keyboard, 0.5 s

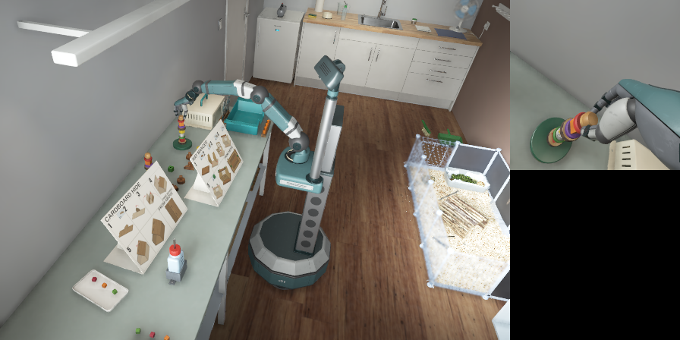R -361 1087 1928, 0 100 -1, -95 0 32, 13, tips 15 27 125, 17 66 125, 7 44 70. Base. Camera 2074, 5 60 80, 100 -8 0

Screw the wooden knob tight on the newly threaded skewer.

> z4 thumb -18 -17 3 index 10 16 4
